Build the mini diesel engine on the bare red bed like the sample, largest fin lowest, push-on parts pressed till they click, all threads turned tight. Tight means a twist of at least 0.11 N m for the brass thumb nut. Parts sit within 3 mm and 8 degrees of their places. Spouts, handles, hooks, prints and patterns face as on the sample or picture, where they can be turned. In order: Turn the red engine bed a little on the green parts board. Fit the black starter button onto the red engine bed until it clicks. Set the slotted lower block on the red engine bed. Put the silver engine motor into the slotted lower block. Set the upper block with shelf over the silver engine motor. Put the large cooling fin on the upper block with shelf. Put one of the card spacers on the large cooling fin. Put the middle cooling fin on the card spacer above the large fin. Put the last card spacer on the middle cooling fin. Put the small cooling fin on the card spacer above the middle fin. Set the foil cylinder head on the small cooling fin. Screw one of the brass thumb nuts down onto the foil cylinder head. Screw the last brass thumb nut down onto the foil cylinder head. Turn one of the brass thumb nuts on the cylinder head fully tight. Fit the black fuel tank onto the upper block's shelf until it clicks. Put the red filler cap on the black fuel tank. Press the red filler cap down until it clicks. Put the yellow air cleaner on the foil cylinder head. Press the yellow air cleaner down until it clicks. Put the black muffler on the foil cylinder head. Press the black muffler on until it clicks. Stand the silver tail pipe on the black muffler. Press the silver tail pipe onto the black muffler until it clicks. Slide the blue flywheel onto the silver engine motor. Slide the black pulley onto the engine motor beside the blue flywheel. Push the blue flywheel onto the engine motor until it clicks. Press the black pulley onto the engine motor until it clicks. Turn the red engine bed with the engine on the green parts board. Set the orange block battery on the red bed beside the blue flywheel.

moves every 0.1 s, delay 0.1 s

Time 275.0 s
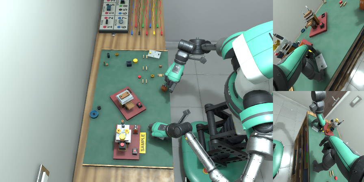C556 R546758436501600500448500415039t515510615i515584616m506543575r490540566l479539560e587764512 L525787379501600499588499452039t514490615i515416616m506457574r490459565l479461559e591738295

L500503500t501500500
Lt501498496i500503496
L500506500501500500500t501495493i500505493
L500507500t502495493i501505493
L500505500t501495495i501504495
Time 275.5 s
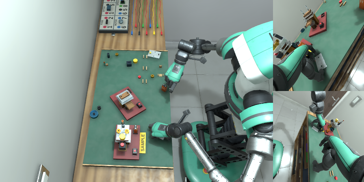C556 R546758436501600500447500415039t515510615i515584616m506543575r490540566l479539560e587764512 L525788379501600500588499452034t515487610i515420611m506457574r490459565l479461559e592738295

Lt500499502i500502501
Lt499496503i500506502m500500497r500500498l500500498
Lt499497503i500506502r500500497
Lm500500497l501500497
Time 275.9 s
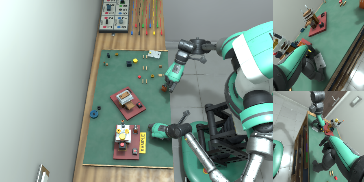C556 R546758436501600500447500415039t515510615i515584616m506543575r490540566l479539560e587764512 L525788380500600500588500452034t515487610i515420611m506456573r490459564l478461558e592738295

Lm500500497r500500497
Lm500500497r500500497l501499498
L501504499
L501503499t500496500m500500498r499499498l500499499
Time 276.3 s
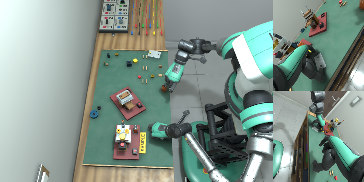C556 R546758436501600500447500415039t515510615i515584616m506543575r490540566l479539560e587764512 L525788380500600500588500452034t515487610i515420611m506456569r490459561l479460555e592738295

L501498499r499499499
L500492499
L497482502t500495500i501505499r500500501
L493474508500498500500t500494499
